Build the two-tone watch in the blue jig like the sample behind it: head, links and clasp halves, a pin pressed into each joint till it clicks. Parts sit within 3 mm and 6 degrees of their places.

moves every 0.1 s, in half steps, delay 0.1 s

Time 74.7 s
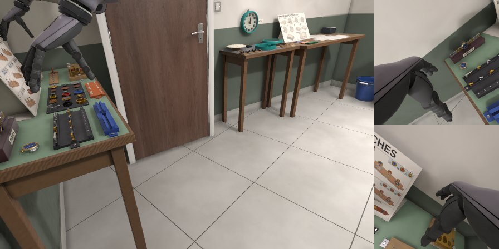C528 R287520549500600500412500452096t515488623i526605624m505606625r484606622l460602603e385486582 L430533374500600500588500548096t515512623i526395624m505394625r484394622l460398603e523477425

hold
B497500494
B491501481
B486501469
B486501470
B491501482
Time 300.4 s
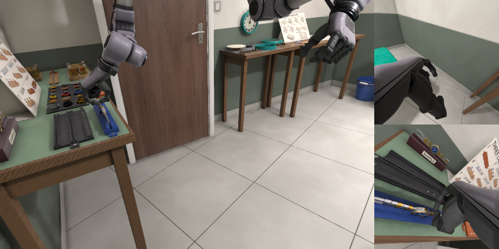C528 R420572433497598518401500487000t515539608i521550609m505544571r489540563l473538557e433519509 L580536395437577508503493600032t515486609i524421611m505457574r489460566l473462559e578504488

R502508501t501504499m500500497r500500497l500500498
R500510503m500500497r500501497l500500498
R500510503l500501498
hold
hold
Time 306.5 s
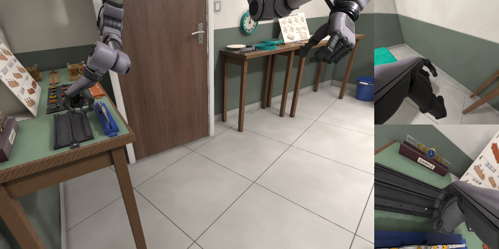C528 R405579428497600498401497487000t515537609i522556610m505544574r489540566l473538559e418513512 L580536395437577508503493600032t515486609i524421611m505457574r489460566l473462559e578504488

Rt500503500i499495500
Rt500503500
Rt500500499i500499499
Rm500500499r500500499l500500499
Rt501502499i500498499m500500498r500500498
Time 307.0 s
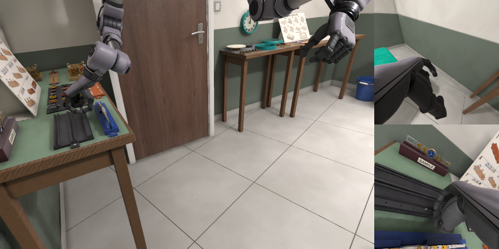C528 R405579428497600498401497487000t515539609i521552610m505544574r489540566l473538559e418513512 L580536395437577508503493600032t515486609i524421611m505457574r489460566l473462559e578504488

hold
Rl500500499
Rm500500499r500500499
R500494500
R500484500
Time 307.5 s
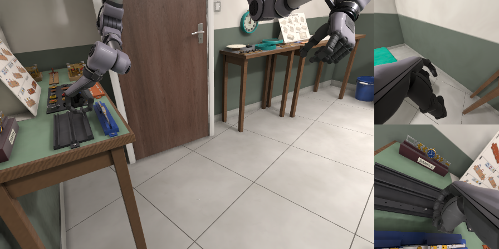C528 R405578428497600498401497487000t515540608i521551610m505544572r489540564l473538558e418513512 L580536395437577508503493600032t515486609i524421611m505457574r489460566l473462559e578504488

R502468501
R506452502
R522452511
R549470524
R559492528
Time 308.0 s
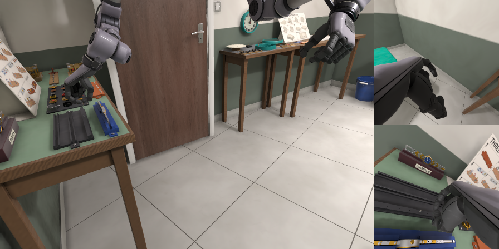C528 R408568430497600498401497487000t515540608i521551610m505544571r489540563l473538558e416512513 L579536395437577508503493600032t515486609i524421611m505457574r489460566l473462559e578504488

R545508520
R521510508
hold
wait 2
R500500500
hold
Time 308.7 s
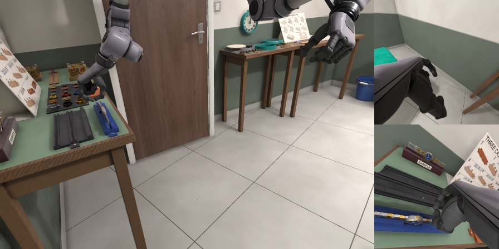C528 R416569434497600498401497487000t515540608i521551610m505544571r489540563l473538558e425515518 L580536395437577508503493600032t515486609i524421611m505457574r489460566l473462559e578504488

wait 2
R510502503
R521502505
R519504504
R510506503
R503506502
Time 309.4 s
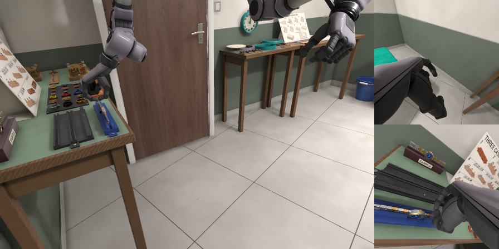C528 R419570435497600498401497487000t515540608i521551610m505544571r489540563l473538558e429516519 L580536395437577508503493600032t515486609i524421611m505457574r489460566l473462559e578504488

R502506501
R500506500
R500506500
R500506500
hold
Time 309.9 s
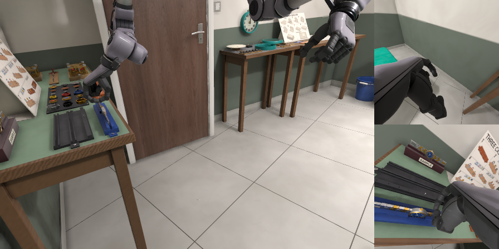C528 R420572435497600498401497487000t515540608i521551610m505544571r489540563l473538558e430517519 L580536395437577508503493600032t515486609i524421611m505457574r489460566l473462559e578504488

hold
hold
R500502500
R500504500498500499500
R499502502494500495500
R498502503489500495500t500501500
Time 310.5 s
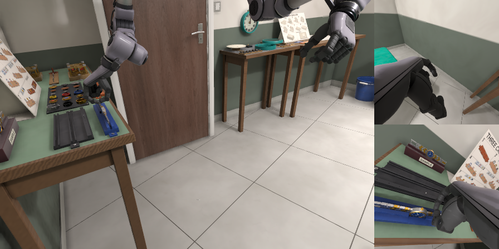C528 R420572435498600498401497487000t515540608i521551610m505544571r489540563l473538558e430517519 L580536395437577508503493600032t515486609i524421611m505457574r489460566l473462559e578504488

R498502503486500492500
R500502503486500492500
hold
hold
hold
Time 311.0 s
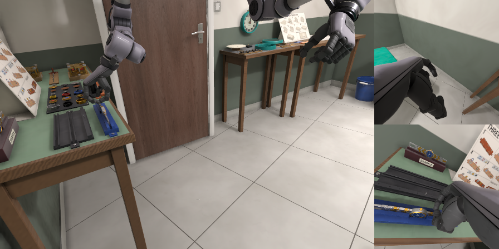C528 R420573435503599488401502487000t515540608i521551610m505544571r489540563l473538558e427514524 L580536395437577508503493600032t515486609i524421611m505457574r489460566l473462559e578504488

Rt501503498i500497498m500500499r500500499l500500499
Rt501504498i500496497m500500497r500500497l500500498
R502504501l500500498
R502508501m500500497r500500497l500500498
R500510503i500497499m500500497r500501498l500501498
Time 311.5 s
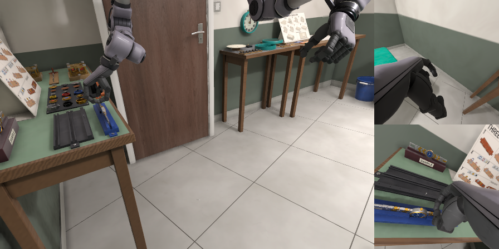C528 R420573435503599488401502487000t515541608i521550608m505544569r489540561l473538556e427514524 L580536395437577508503493600032t515486609i524421611m505457574r489460566l473462559e578504488

R500510503r500501498
R500508503r500501499l500501498
hold
hold
Ri500498499
